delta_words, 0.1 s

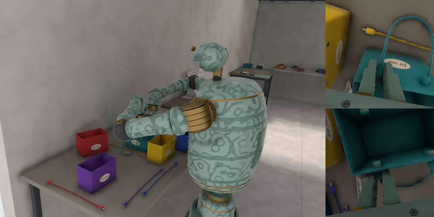R -38 590 1370, -6 99 -15, -91 1 42, 11. L -91 590 1259, 7 99 14, -90 1 44, 13. Base. Camera 688, 2 31 95, 100 -6 0

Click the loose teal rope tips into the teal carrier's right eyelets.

R away 2 tipaway 0 open 12 L left 1 near 1 tipaway 0 open 8 B500500500
